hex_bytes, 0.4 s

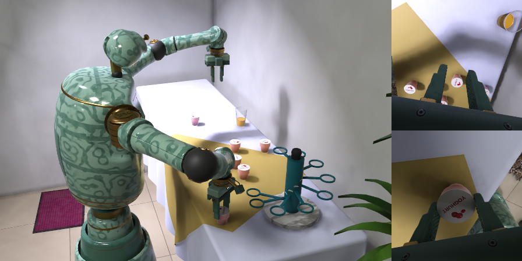R 72 881 1193, 0 100 0, -58 0 -81, 51. L 90 622 1898, 0 100 -1, 98 0 19, 30. Base. Camera 928, -1 43 90, 100 2 0

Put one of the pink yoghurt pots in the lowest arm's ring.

8018007F18057FB8038F3800800800800800800B9A800800800
